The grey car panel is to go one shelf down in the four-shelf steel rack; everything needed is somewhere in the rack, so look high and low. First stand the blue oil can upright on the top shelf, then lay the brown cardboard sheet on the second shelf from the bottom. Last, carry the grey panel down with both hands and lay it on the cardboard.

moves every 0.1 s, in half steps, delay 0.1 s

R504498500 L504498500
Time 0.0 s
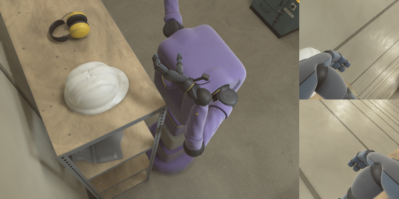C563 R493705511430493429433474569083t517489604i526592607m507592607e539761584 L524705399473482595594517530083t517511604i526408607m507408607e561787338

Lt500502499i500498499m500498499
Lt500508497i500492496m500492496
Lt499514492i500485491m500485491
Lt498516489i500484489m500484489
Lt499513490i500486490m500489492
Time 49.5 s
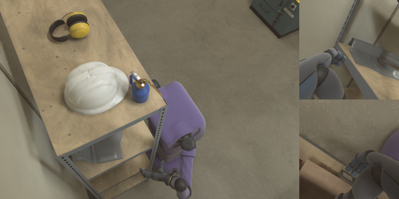C563 R467999541420545461545589509050t517508606i526573606m507573606e537999506 L519885339463537585592503539083t517527594i526392596m507392596e575943311

R500536500e495538498 L501536502e495540489
R500536500e496538495 L503534501e494540490
R500540500e495540498 L503538503e495542489
R500540500e493540499 L503540503e495544489
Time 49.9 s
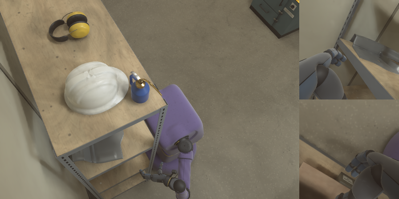C563 R467999541420545461545589509050t517508606i526573606m507573606e537999506 L519893339463537585592503539083t517527594i526392596m507392596e574952309

R501538502e495540498 L503536503e495540489
R500538500e492540497 L503536503e498540490
R500540500e493538499 L503538503e500542489
R500536500e495538498 L505534502e500538489
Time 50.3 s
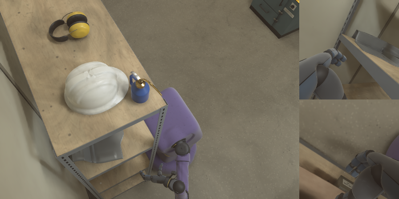C563 R467999541420545461545589509050t517508606i526573606m507573606e536999505 L519902339463537585592503539083t517527594i526392596m507392596e574961307

R501530502e497538497 L506528504e495534489
R500524500498500501500e500534496 L504522505e494526490
R497516499e500522500 L504512505e501516493
L506504504e506508498
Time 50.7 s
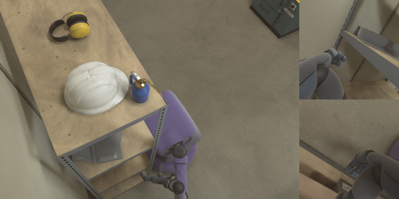C563 R467999541419545461545589509050t517508606i526573606m507573606e535999505 L519909339463537585592503539083t517527594i526392596m507392596e574967304

L506498504499500503500e504504500
hold
L498500501
hold
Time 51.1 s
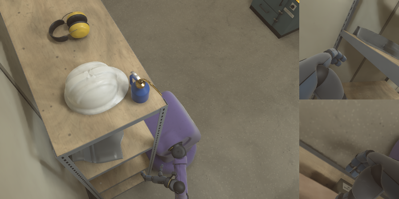C563 R467999540419545461545589509050t517508606i526573606m507573606e535999505 L520910340462537585592504539083t517527594i526392596m507392596e575968304

hold
R487512495e493500509
R473530487e484500524
R462544481501502497500e473502528
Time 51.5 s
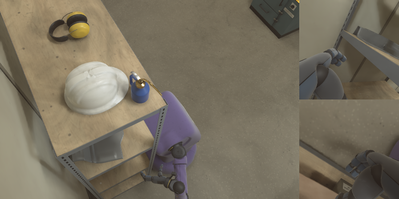C563 R466999540419545461545589509050t517508606i526573606m507573606e535999506 L520910340463537585592504539083t517527594i526392596m507392596e575968304

R458550481e457508517
R455550475502502499500
R457548470504504498500
R462546464506508498500
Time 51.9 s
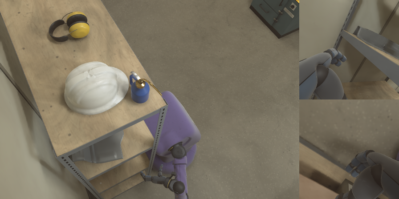C563 R457999535419546462546588509050t517508606i526573606m507573606e527999509 L520910340463537585592504539083t517527594i526392596m507392596e575968304

R463544457510514498500
R464540450513516499500
R466536447511516500500
R458530455508512499500
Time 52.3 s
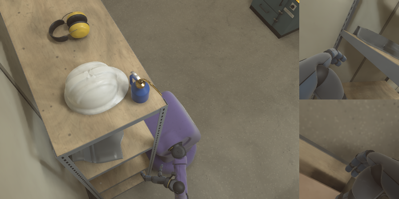C563 R448999526417549472548587511050t517508606i526573606m507573606e517999503 L520910340463537585592504539083t517527594i526392596m507392596e575968304

R446522464506508498500
R447514476
R459510484
R475504493500500500500
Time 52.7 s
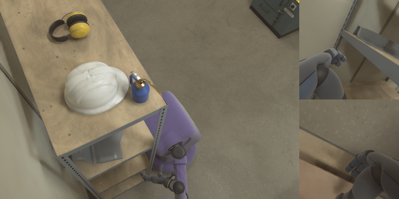C563 R438999518416550480549586512050t517508606i526573606m507573606e504999499 L520910340463537585592504539083t517527594i526392596m507392596e575968304

R490500496
hold
hold
R495498498t500504500i500498500m500498500
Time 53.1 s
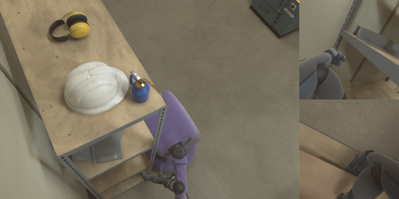C563 R435999517416550480549587512050t517508606i526573606m507573606e500999500 L520910340463537585592504539083t517527594i526392596m507392596e575968304

R491498495t500506500i500495500m500495500
R492498497
Rt500505500i500495500m500495500
Rt500504500i500495500m500495500
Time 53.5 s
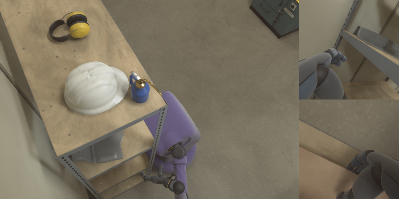C563 R433999517416550480549586512042t517512606i526569606m507569606e498999500 L520910340463537585592504539083t517527594i526392596m507392596e575968304

Ri500495500m500495500
Rt500504500i500495500m500495500
Rt500504500i500495500m500495500
Rt500504500i500495500m500495500
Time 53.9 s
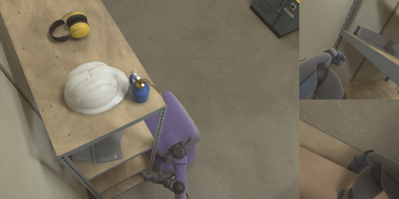C563 R433999517416550480549586512032t517516606i526563606m507563606e498999500 L520910340463537585592504539083t517527594i526392596m507392596e575968304

Rt500504500i500495500m500495500
R501486502498498505500t500504500i500495500m500495500
R502468504496496512500t500505500i500495500m500495500
R502454504495492519500t500505500i500495500m500495500
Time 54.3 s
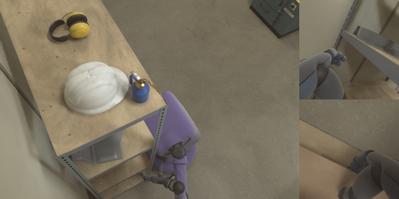C563 R433999517415549479548587512022t517520606i526557606m507557606e500999500 L520910340463537585592504539083t517527594i526392596m507392596e575968304

R500444504495490524500t500505500i500501500m500501500
R499440507493490525500t500505500
R499440509493490525500t500505500e551498520
R500436515493488525500t500505500e550496532
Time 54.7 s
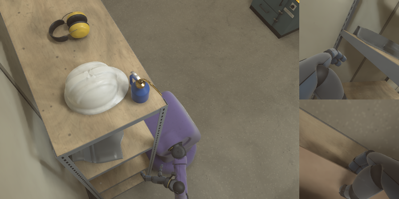C563 R433999517410535472533594510015t517526606i526556607m507556607e511999498 L520910340463537585592504539083t517527594i526392596m507392596e575968304

R502430525493488525500t500505500e544494529
R502426538494488522500t499505500
R505428550494490517500t499505500
R506430558495490513500i500499500
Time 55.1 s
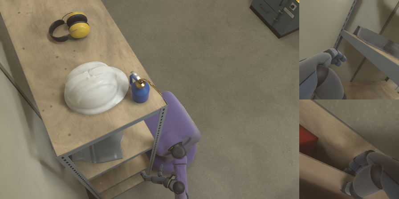C563 R433999522409518463516598508011t517531606i526557607m507557607e522999504 L520910340463537585592504539083t517527594i526392596m507392596e575968304

R506434562495490509500t501510496i500492498m500496499
R506436567496490506500t503521489i500484493m500491497
R506438569498492505500t504527484i500479490m500488496
R509438570497492503500t505528483i500479489m500488495
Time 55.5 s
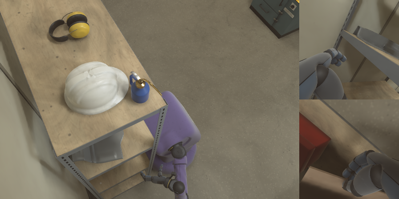C563 R434999535411510456509599505003t516537605i526556606m507556606e526999514 L520910340463537585592504539083t517527594i526392596m507392596e575968304

R508440568495492504500t506528482i500478488
R511440569497492503500
R515444569496494502500i500480490
R524446570496496502500
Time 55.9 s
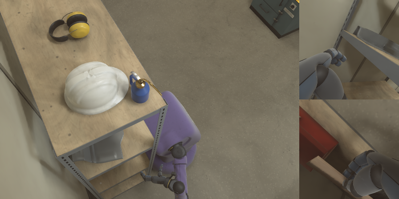C563 R436999550413508451506600504000t517538604i526553605m507553605e527999525 L520910340463537585592504539083t517527594i526392596m507392596e575968304

R531452570
R541456568499500498500
R548462565
R555468562500504496500
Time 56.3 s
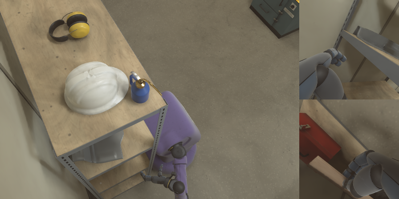C563 R442999565414508450506600504000t517538604i526553605m507553605e530999534 L520910340463537585592504539083t517527594i526392596m507392596e575968304

R563476559501508493500
R570482556501510493500
R573486552501510493500
R574488550501510493500
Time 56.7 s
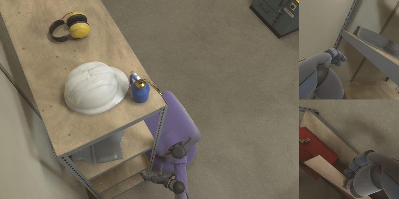C563 R455999578412513454511599506000t517538604i526553605m507553605e537999539 L520910340463537585592504539083t517527594i526392596m507392596e575968304

R574488550501512493500
R572490550501512493500
R572490549501512491500t504527483i500480489m500491497
R563490543501510493500
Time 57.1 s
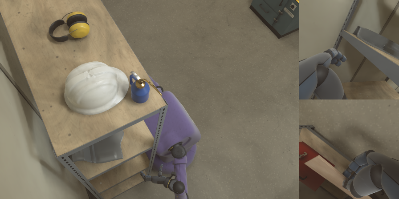C563 R471999589409519462517598508000t517538604i526553605m507553605e544999540 L520910340463537585592504539083t517527594i526392596m507392596e575968304

R554492536502508495500
R533494523
R515496509497502499500
hold
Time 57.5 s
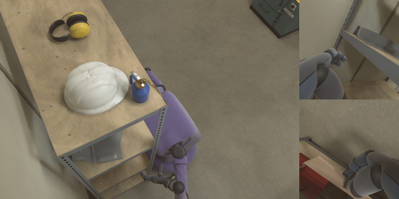C563 R482999596408524468522597509000t517538604i526553605m507553605e547999542 L520910340463537585592504539083t517527594i526392596m507392596e575968304

hold
hold
hold
hold
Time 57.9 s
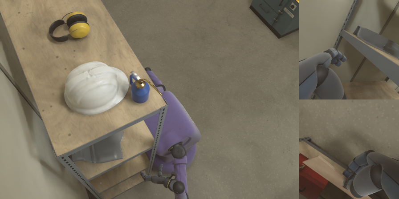C563 R483999597408524468522597508000t517538604i526553605m507553605e547999542 L520910340463537585592504539083t517527594i526392596m507392596e575968304

R500498500i500479488
hold
hold
R498508486498498501500
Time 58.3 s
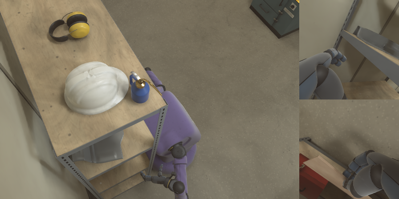C563 R482999597408524468522597508000t517538604i526553605m507553605e547999542 L520910340463537585592504539083t517527594i526392596m507392596e575968304

R497516471496498502500
R495524461494496502500
R495528455494496502500
R493530451494496502500
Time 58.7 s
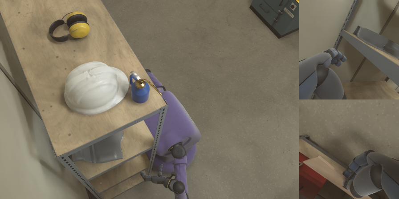C563 R482999591409523466522597508000t517538604i526553605m507553605e548999539 L520910340463537585592504539083t517527594i526392596m507392596e575968304

R495530450494496502500
R492532449493494503500
R491532452
R490532454494496502500
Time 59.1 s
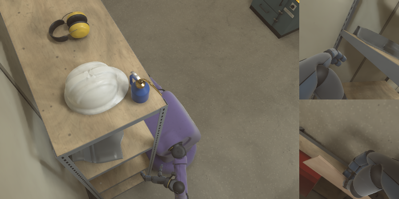C563 R480999580410521463520598505000t517538604i526553605m507553605e549999533 L520910340463537585592504539083t517527594i526392596m507392596e575968304

R487532453494496502500
R487532453492496501500
R488532455492496501500
R486534456494496500500
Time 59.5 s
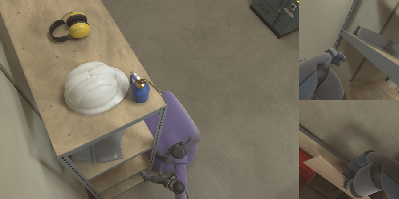C563 R477999570410518459519598503000t517538604i526553605m507553605e548999528 L520910340463537585592504539083t517527594i526392596m507392596e575968304

R485534457494496500500t504527484i500478487m500492497
R485534457494496500500
R483536457494496500500
R482536460494496500500
